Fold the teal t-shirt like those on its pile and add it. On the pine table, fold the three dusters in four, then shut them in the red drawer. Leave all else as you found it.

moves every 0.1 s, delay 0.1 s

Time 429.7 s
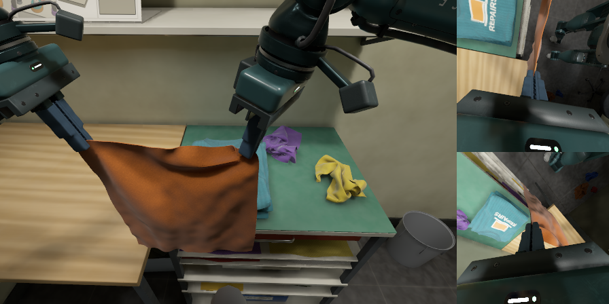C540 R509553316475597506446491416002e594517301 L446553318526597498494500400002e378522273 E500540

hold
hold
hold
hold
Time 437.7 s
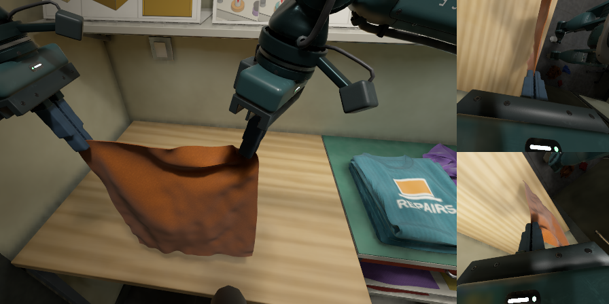C540 R509553316475597506446491416002e594517301 L446553318526597498494500400002e378522273 E500540

R499501496 L498501496
R498503490500499501500 L496501490500501500500
R497506482500498502500 L493503481
R496509476501498503500 L491506475499502500500
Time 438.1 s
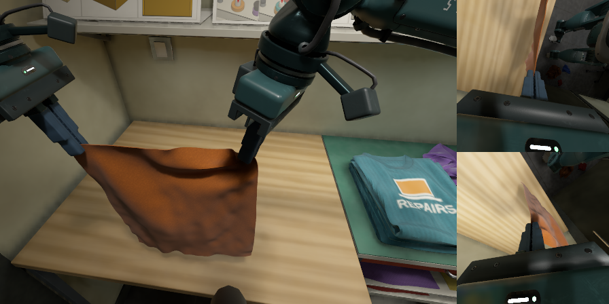C540 R508554313474596506447491416002e594517301 L445553315526597498493500400002e377522271 E500540

R496512474501498504500 L490508474499502500500
R497513477500497504500 L491511477499502500500
R497514482500497503500 L493513482499503501500
R497517485500497503500 L494514485
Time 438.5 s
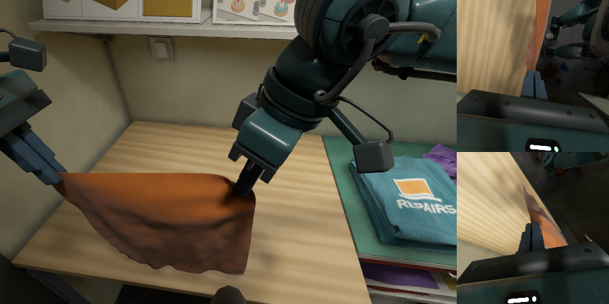C540 R506559302468595507450489414002e596520300 L441558305526597497490499401002e372527263 E500540

R499520488500498503500 L495517489
R499522491501498503500e507510499 L497520492500501500500
R499525493501498504500e508512498 L498524493
R499527495501499504500 L498527494
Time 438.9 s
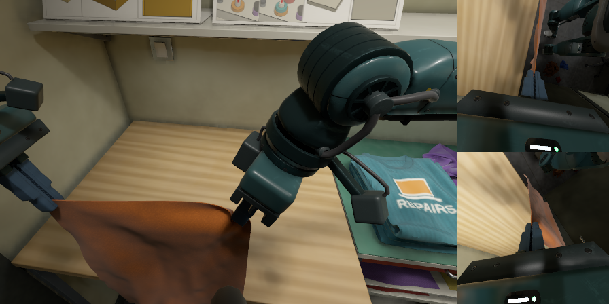C540 R505569297464593507454488412002e598524300 L439566300525597496488499401002e369531257 E500540

R500527496501499503500 L498528495
R500525497501499503500 L498525498
R500520500501499502500 L499520502
R501516505501500501500 L500516507501500500500
